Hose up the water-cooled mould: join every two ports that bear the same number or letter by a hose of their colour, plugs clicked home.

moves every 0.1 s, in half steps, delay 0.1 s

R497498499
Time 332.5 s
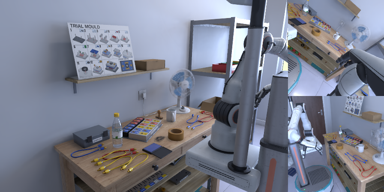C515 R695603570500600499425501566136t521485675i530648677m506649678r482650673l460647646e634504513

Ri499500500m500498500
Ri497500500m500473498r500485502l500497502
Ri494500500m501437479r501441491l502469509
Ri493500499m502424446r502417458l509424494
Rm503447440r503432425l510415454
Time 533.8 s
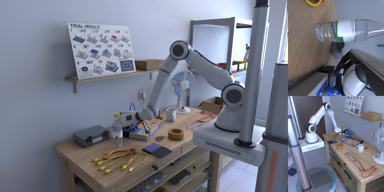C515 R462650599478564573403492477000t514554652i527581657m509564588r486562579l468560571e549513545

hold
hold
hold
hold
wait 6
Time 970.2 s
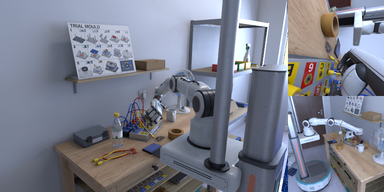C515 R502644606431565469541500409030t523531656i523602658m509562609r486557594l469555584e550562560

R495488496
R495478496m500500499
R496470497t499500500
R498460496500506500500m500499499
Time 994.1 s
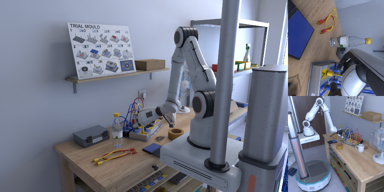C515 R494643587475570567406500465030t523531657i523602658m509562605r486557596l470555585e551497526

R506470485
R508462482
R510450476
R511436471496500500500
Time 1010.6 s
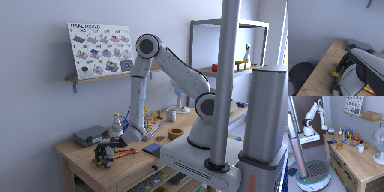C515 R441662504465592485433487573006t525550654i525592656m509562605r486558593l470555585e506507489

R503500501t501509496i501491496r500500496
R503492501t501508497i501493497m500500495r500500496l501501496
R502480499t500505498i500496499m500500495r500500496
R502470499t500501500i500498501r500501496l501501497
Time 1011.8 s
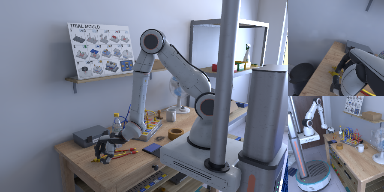C515 R441656503465592484433487573000t525554654i525585655m509563590r486560580l469559572e510502488

R519510485498478488500i501496499
R516516487500482491500t501505497i501495498
R510518492500488496500t501507497i501493498
R505518497t501505497i501495498
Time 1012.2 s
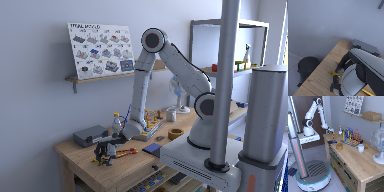C515 R445659500476595479422494562000t525554654i526585655m509564589r486561579l469559572e512501490

Rt500503498i500497499
R502502499
hold
hold
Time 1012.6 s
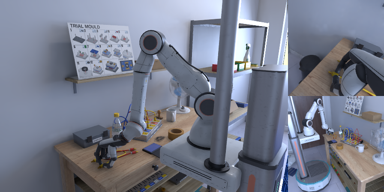C515 R445662499477595479420494560000t525554653i525585655m509564589r486561580l469559572e510503491

hold
Rt500501500i500499500
Rt500499500i500501500
Rt500498500
Rt500497500i500502500
Rt500497500i500503500
R503498501t500493500i499506500m500499502r500499502l500499502
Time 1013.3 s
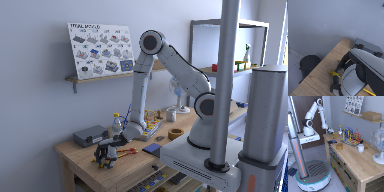C515 R445662499477595478420495560001t525552653i525586655m509564589r486561580l469559572e510503491

Rt500492501i499506501m500499508r500500505
Rt500493501i499503501m500497510r500498505l501497507
Ri500499501m500499510r500495506l501498504
Rm499500508r500497506l501498507
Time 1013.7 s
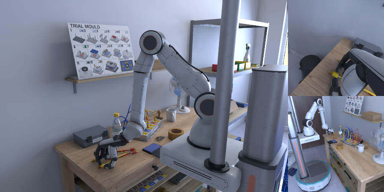C515 R446662499477595478420495560012t525544654i524592656m509562597r486560584l469558575e510503491

Ri500499500r500498505l501499506
R501498502498500501500l501499505
R499502503489502509500m500500501r500500503
R497506504479504516500m500500501l500500501
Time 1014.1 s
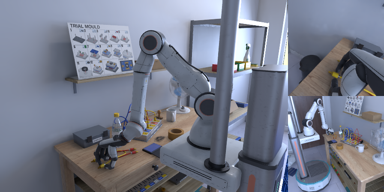C515 R445662499477595478420495560013t525542654i524591657m509561604r486556591l470555583e510503491

R499504503483502514500r500501502
R501502502r500501502
Rt499500501
hold
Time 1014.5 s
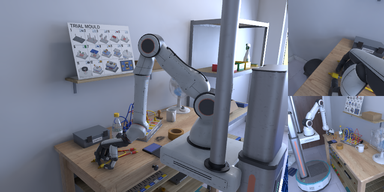C515 R445662499469590469422495562012t525543654i524591657m509561605r486557593l469555584e509506497

Rt499499501
hold
Rt499501501i500497500
Rt499504501i500495500
Ri500495500
Ri501494499
Rt499502500i501494500
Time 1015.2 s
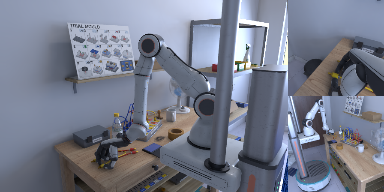C515 R445662499469590468422495562008t525545655i525588657m509561605r486557594l469555584e509506497

Rt499502500i501495500
Rt499503500i500495500
Rt499503500i500494499
Rt499504500i500499499
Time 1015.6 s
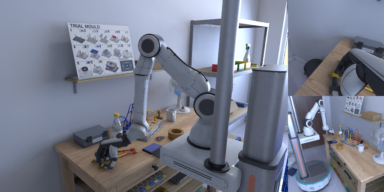C515 R445662499469590468422495562003t525548654i526582657m509561605r486557594l469555584e509506497

Rt499501499i500497498r500500499
Rt500506497i501493496m500501497r500500496l501501497
Rt500509495i502489494m500500495l501501496
Rt500510496i502489495r500500496
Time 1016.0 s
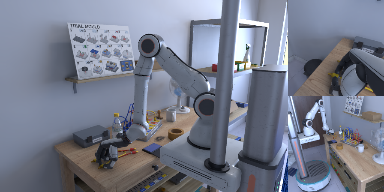C515 R445662499469590468422495562001t525549654i526580656m509562604r486557593l469555583e508507497

Rt501511496i502489495m500500495r500500496l501501496
Rm500500496r500500496
Rm500500496r500501496l501501497
Rm500500496r500501496l500501497
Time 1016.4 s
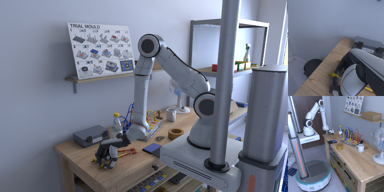C515 R445662499469590469422495562000t525549653i526579656m509562597r486557587l470557578e508507497

hold
Rm500500496r499501496l500501497
hold
Rm500501497r499501497l500501498
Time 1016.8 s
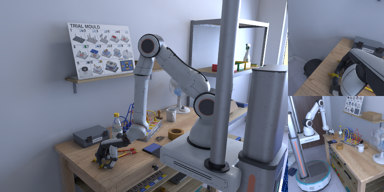C515 R445662499469590469422495562000t525549654i526579656m509562593r486558583l470558575e508507497

hold
Rm500502498r500502498
R502492499
R502482499
R502472499t500508497i501493497r499501499l500500499
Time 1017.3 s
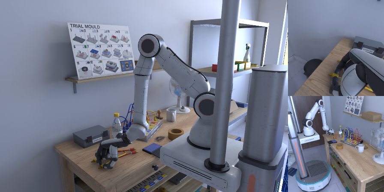C515 R445662499469590469422495562001t525549654i526579656m509564589r486560580l469559573e509506496

R503468501t500504498i501496498
R501478502
R502492499r500501500
R502498499
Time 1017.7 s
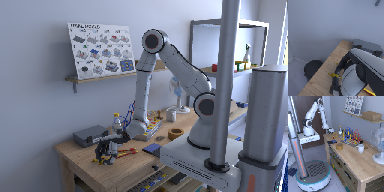C515 R445656499469590469422494562002t525549654i526579657m509564589r485561579l468559572e513502495

hold
R503496501t501507498i501494497m500500501r500500501l501500501
R503480501t502511496i502490495l501500502
R503460501t502514494i502487493l501500501
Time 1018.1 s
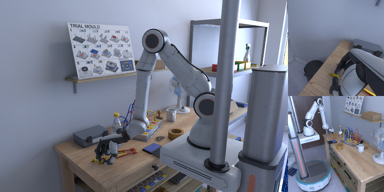C515 R445656499469590469422495562001t525549654i526579657m509564589r486561580l469559572e513501495

R501444502502502499500t502514494
R499436503504504498500t502516493i503484492r500500499
R497430504508508498500t503520491i504482490m500500499
R496432505512510498500t503522489i504479488
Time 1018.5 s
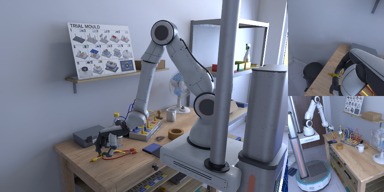C515 R444644500469591471423494564000t525550654i526579657m509564590r486561580l469559573e522493491

R496438505512510498500t504525486i505477485
R496444505511512496500t504528484i506474483
R496450505511512496500t505531482i506472481l500500499
R495458503510510497500
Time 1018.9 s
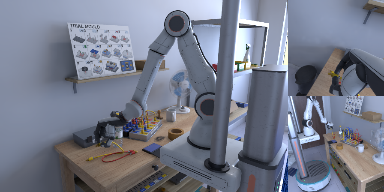C515 R443631502469593483429489570000t525550654i526578656m509564589r486561580l469559573e535485482

R496462505510508497500
R496462505510508497500
R497462504508508498500
R497462504509508500500
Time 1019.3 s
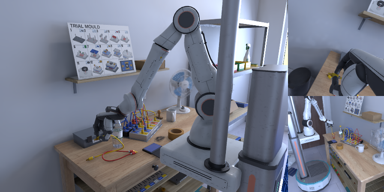C515 R442622503470595492434485574000t525550654i526578656m509564589r486561579l468559572e543482478

R497460504509508500500
R496458505510508497500
R496452505508506498500
R497444504508506498500
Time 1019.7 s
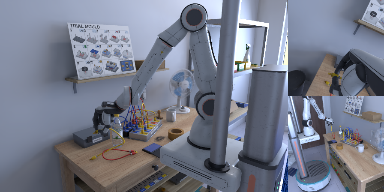C515 R441614505470595500439481577000t525550654i526578656m509564589r486561579l468559572e549480476

R501440502
R501434502502502499500
R501432502
R501432502
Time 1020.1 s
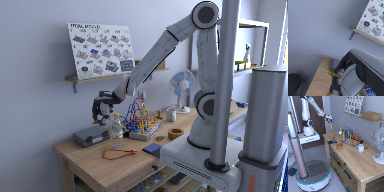C515 R441600505471596503441479578000t525550654i526578656m509564589r486561579l468559572e559478474

R501432502
R501430502
R501432502
R501434502
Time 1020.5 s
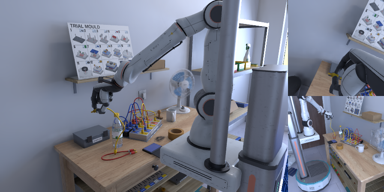C515 R441585505471596503441479578000t525550654i526578656m509564589r486561579l468559572e570478473

R503442501
R502452499
R501474502
hold
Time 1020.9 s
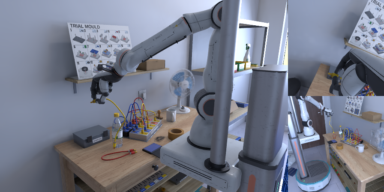C515 R441574505471596503441480578000t525550654i526578656m509564589r486561579l468559572e576478473

R501498502
hold
hold
hold
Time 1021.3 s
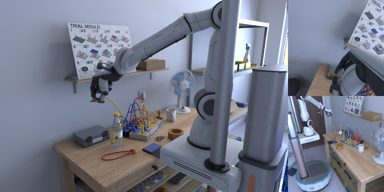C515 R441574505472596503441480578000t525550654i526578656m509564589r486561579l468559572e577478473

hold
hold
hold
hold
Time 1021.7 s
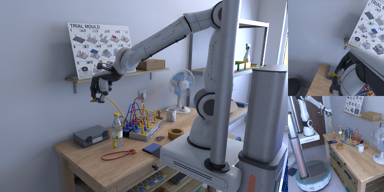C515 R441574505472596503441480578000t525550654i526578656m509564589r486561579l468559572e577478473

hold
hold
hold
hold
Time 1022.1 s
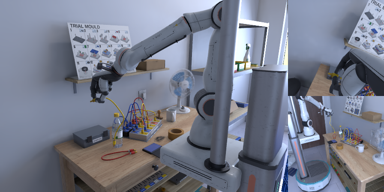C515 R441574505472596503441480578000t525550654i526578656m509564589r486561579l468559572e577478473

hold
hold
hold
hold
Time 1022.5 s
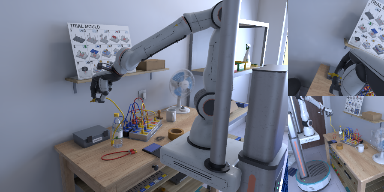C515 R441574505472596503441480578000t525550654i526578656m509564589r486561579l468559572e577478473

hold
hold
hold
hold
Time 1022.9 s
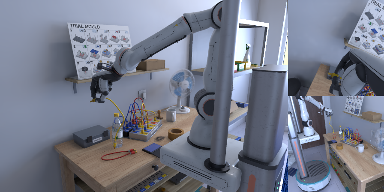C515 R441574505472596503441480578000t525550654i526578656m509564589r486561579l468559572e577478473

hold
hold
hold
hold
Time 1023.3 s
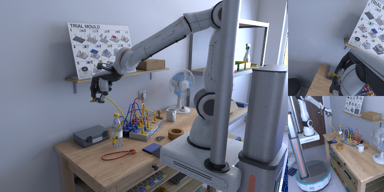C515 R441574505472596503441480578000t525550654i526578656m509564589r486561579l468559572e577478473

Rt505531481i506473482
hold
hold
hold
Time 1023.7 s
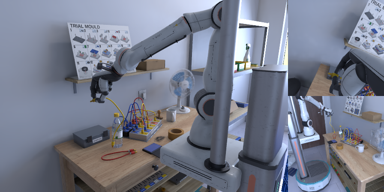C515 R441574505472596503441480578000t525550654i526578656m509564589r486561579l468559572e577478473

hold
hold
hold
hold
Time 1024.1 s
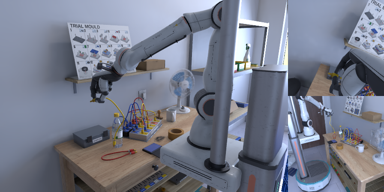C515 R441574505472596503441480578000t525551654i526579656m509564589r486561579l468559572e577478473

hold
hold
hold
hold
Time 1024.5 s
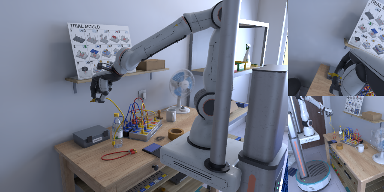C515 R441574505472596503441480578000t525551654i526579656m509564589r486561579l468559572e577478473

hold
hold
R489474497505500504500
R474452489508502510500
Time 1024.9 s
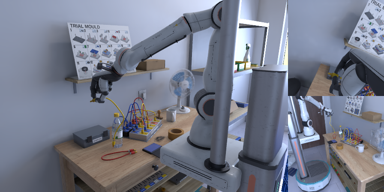C515 R440572505470595504441478578000t525551654i526579656m509564589r486561579l468559572e577478473

R460466477505500513500
R451498465502496517500
R448520456500492516500
R451528449499490514500
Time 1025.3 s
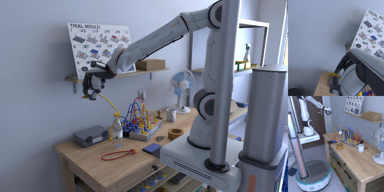C515 R430568499461592507442470576000t525551654i526579656m509564589r486561579l468559572e573478473

R457536442496486514500
R462544434495482512500
R470552432494482510500
R476558431494480506500
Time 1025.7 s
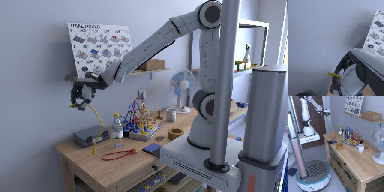C515 R419577486453588500437467570000t525551654i526579656m509564589r486561579l468559572e563478473

R484560438496476502500
R491560446500476500500
R496560456504476498500
R502556467509474495500
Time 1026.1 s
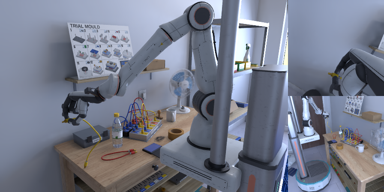C515 R415590472453588492426466559000t525551654i526579656m509564589r486561579l468559572e552479471

R507554480513472495500
R513554491516472496500
R520556496516472496500
R525558500517472493500
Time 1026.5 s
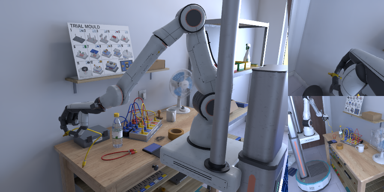C515 R417602468458591493415464538000t525551654i526579656m509564589r486561579l468559572e545481471

R530558504516472491500
R534558508516472491500
R540554510514472492500
R540550510512470493500
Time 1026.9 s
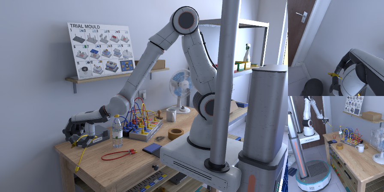C515 R423615468465594496407466515000t525551654i526579656m509564589r486561579l468559572e539483472

R540542510513470495500
R540534510511470496500
R536526508508470498500
R534518508508470498500t505531480i506473483
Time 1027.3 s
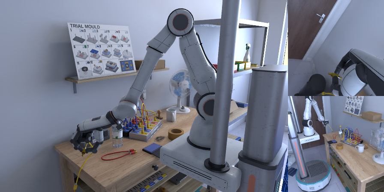C515 R432624470469595498405469490000t525551654i526579656m509564589r486561579l468559572e536484476

R528508510507468501500
R524498510506468503500
R520488512506468503500
R512480514509468504500
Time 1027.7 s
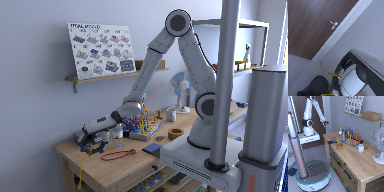C515 R438626472469595496411469466000t525551654i526579657m509564589r486561579l468559572e535485480

R506470519510468506500
R499460523511468508500
R492450527512468509500
R487444530512466509500
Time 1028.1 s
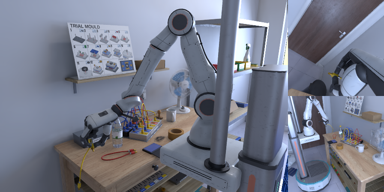C515 R439619475465594496424469442000t526551654i526579657m509564589r486561579l468559572e539484483

R483438532512468509500
R478434535515468510500
R477430538516468509500
R477426540516470509500
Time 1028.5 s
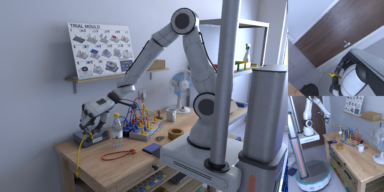C515 R434604484459591496446472420000t526551654i526579657m509564589r486561579l468559572e543482485

R475420541519472510500
R476416543521472509500
R479414541523474508500
R479410541523474508500
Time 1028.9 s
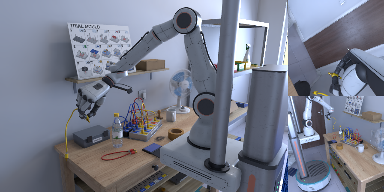C515 R429589492454589500464481409000t526551654i526579657m509564589r486561579l468559572e545482485

R485406538524474510500
R492408534522474511500
R499408528517472511500
R508412518512470514500
